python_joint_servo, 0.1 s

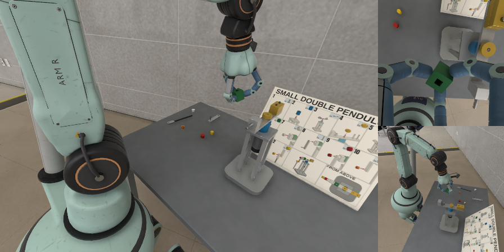R joints 21 -17 114 9 56 90, 354 -105 313, 28 -3 -96, -39 -92 -8, 27, tips 0 -22 132, 20 10 132, -19 9 132. Torso joints 183. Base. Camera -110 -336 529, 61 56 -56, 70 -72 4
arm.servo_j([0.358, -0.289, 1.996, 0.156, 0.986, 1.568])
arm.gripper.move(0.027)
arm.move_thumb(0.000, -0.022, 0.132)
arm.move_index(0.020, 0.010, 0.132)
arm.move_middle(-0.019, 0.009, 0.132)
torso.move(0.183)
base.move(0.000, 0.000, 0.000)

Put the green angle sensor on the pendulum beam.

arm.servo_j([0.450, -0.280, 1.969, 0.202, 1.019, 1.855])
arm.gripper.move(0.012)
arm.move_thumb(0.000, -0.020, 0.131)
arm.move_index(0.008, 0.008, 0.126)
arm.move_middle(-0.008, 0.007, 0.126)
